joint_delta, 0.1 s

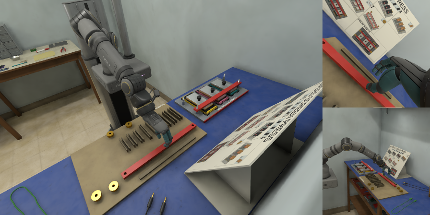R joints 35 54 35 80 -49 18 20, 648 -80 849, 5 0 -100, 100 1 5, 31, tips 13 18 105, 20 62 105, 5 61 105. Torso joints 523. Base. Camera 941 -258 1288, -64 41 -64, 59 80 -9

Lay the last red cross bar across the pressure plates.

R497515489493496488499501t500500500i500499500m500500500 B500500500
